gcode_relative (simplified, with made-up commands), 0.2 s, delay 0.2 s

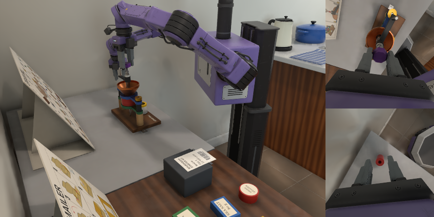R 508 -395 73, -6 -16 -99, -93 38 0, 40. L 472 -8 271, 0 -1 -100, -78 -62 0, 36. Base. Camera 489 1142 613, -13 -89 -44, -99 16 -2

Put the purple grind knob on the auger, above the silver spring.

T2 G91 G1 X0.2 Y-0.4 Z-3.3 A0.4 B-0.3 C0.0 S26.3
